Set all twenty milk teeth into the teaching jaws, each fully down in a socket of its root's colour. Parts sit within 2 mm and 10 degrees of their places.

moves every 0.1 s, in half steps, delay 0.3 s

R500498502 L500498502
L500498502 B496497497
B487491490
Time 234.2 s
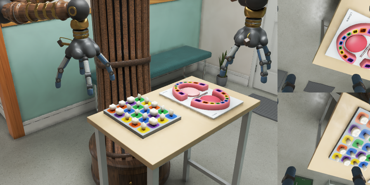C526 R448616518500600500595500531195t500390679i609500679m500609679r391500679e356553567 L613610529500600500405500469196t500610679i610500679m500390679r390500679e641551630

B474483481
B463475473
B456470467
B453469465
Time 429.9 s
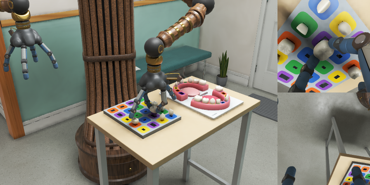C526 R378616561500600500599500514195t500390679i609500679m500609679r391500679e300553630 L518657537500600500565500424031t500525678i631500670m500475678r370500669e582556615

L555466566502506500500
L559484571502506502500i495500502r504500503
L562494573502506502500r504500502
L562498573502506500500
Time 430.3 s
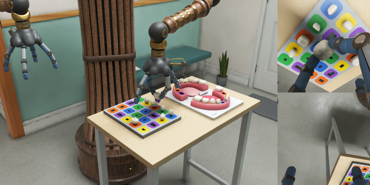C526 R378616561500600500599500514195t500390679i609500679m500609679r391500679e300553630 L526642546500600499561499421031t500525678i625500673m500475678r379500674e595546624

L562500573502504500500i495500502e548490564
L560500573502504500500e544488565
L559502571502506500500e543488569
L557504567500506500500
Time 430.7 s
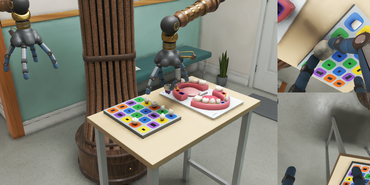C526 R378616561500600500599500514195t500390679i609500679m500609679r391500679e300553630 L537640560500600499558500418031t500525678i620500675m500475678r384500677e605545636

L552508562500506500500
L538512548502504500500
L524512529502502500500
L510508513502502500500
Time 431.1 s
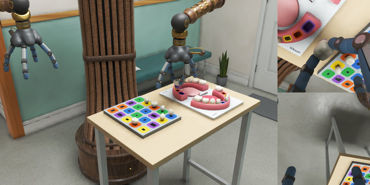C526 R378616561500600500599500514195t500390679i609500679m500609679r391500679e300553630 L552641577500600499554499416031t500525678i616500677m500475678r384500677e617542657

hold
hold
hold
L499510504
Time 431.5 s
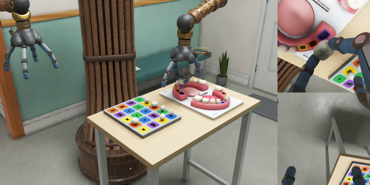C526 R378616561500600500599500514195t500390679i609500679m500609679r391500679e300553630 L556644582499600500552500415031t500525678i616500677m500475678r384500677e619543661

L499522504
L498530502
L498532500
L500528502
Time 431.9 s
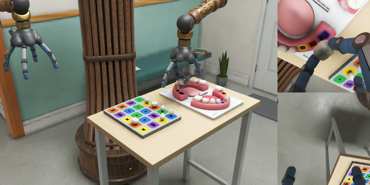C526 R378616561500600500599500514195t500390679i609500679m500609679r391500679e300553630 L556645582500600500552500415031t500525678i616500677m500475678r384500677e618544660

L500524502
L500524502
L500524502
L500524502
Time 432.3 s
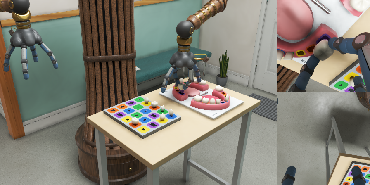C526 R378616561500600500599500514195t500390679i609500679m500609679r391500679e300553630 L556652582500600500552500415031t500525678i616500677m500475678r384500677e617548660

L499526504e495510493
L499518504
L500508502
hold
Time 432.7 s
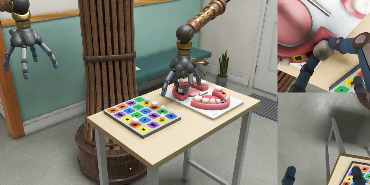C526 R378616561500600500599500514195t500390679i609500679m500609679r391500679e300553630 L556656582500600500552500415031t500525678i616500677m500475678r384500677e617551659

hold
L500504504t500491495m500514493
L500498504t500497499m500505498
L500488502t500501500m500499500
L500476502t500501500m500499500
L498462502t500501499m500499499
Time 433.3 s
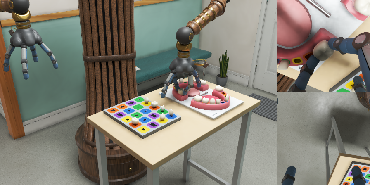C526 R378616561500600500599500514195t500390679i609500679m500609679r391500679e300553630 L556658582500600500552500415031t500525678i616500677m500475678r384500677e616551659

L498458502t500502500i502500499m500497500r498500499
L500474502t500503501i515500492r485500492
Lt500503501i520500488m500497501r483500491
L500498502i520500488r483500490
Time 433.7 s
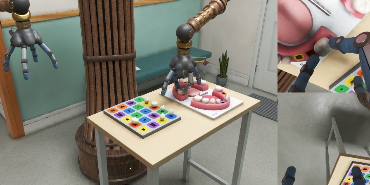C526 R378616561500600500599500514195t500390679i609500679m500609679r391500679e300553630 L556652582500600500552500415034t500527678i616500677m500473678r384500677e617547660

Lt500502500i516500489r485500489
L500496500t500498500i512500491m500502500r486500489
L492488487t500496500m500504500
L484482470500498500500m500505500
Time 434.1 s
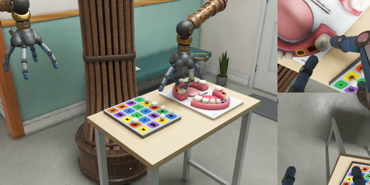C526 R378616561500600500599500514195t500390679i609500679m500609679r391500679e300553630 L556650582500600500552500415040t500530679i637500665m500470679r366500667e618547660

L471484449500496500500t500496500m500505500
L463488432500494500500t500496500i501500499m500505500
L460492424500494498500t500496500m500504500e458504423
L460496424498494498500t500498499m500504498r500500501e454502423
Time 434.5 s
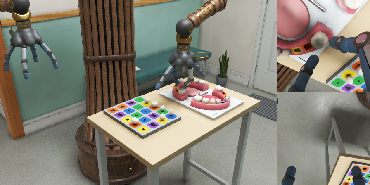C526 R378616561500600500599500514195t500390679i609500679m500609679r391500679e300553630 L553648577500600500553500415033t500526679i645500658m500474679r355500658e615547653

L459498427498494500500t500494497i498500501m500510495r505500504
L461498428498494500500t500499500i501500499m500502499r501500500
L461498428498496500500t500495498i500500499m500507497r502500502
L460500426498496500500t500492496i499500501m500511494r501500501
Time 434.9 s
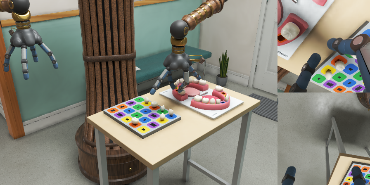C526 R378616561500600500599500514195t500390679i609500679m500609679r391500679e300553630 L546647562500600500557500418025t500522678i645500659m500478678r354500657e608547641

L462500426498494500500t500490494i494500504m500514492r504500503e439506435
L463504428498494500500t500505504i506500494m500492505r495500495e435506436
L463510430498494500500t500509506i507500494e434510442
L466518438498494498500i508500493
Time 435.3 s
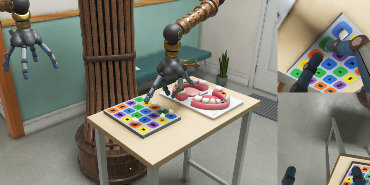C526 R378616561500600500599500514195t500390679i609500679m500609679r391500679e300553630 L537647545500600501560501420010t500516676i640500663m500487674r359500662e597550627

L478524456
L489526479496498500500i501500499
L499516494496498500500
hold
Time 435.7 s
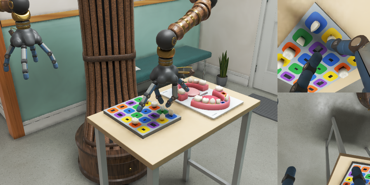C526 R378616561500600500599500514195t500390679i609500679m500609679r391500679e300553630 L528650528500600501564501423021t500521679i645500658m500480679r355500658e581552613

hold
hold
L500520502
L500540502
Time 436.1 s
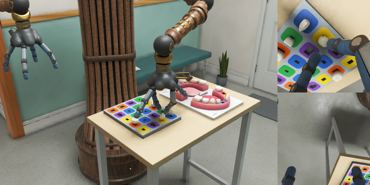C526 R378616561500600500599500514195t500390679i609500679m500609679r391500679e300553630 L527653526500600500565500424023t500521679i646500657m500479679r354500657e580554612

L502542502
L502528502
L502514504
hold
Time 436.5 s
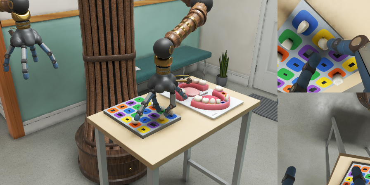C526 R378616561500600500599500514195t500390679i609500679m500609679r391500679e300553630 L527658526500600500565500424023t500521679i646500657m500479679r354500657e579556612

hold
hold
L500500502t500496500m500503500
L500502502t500494500m500505500
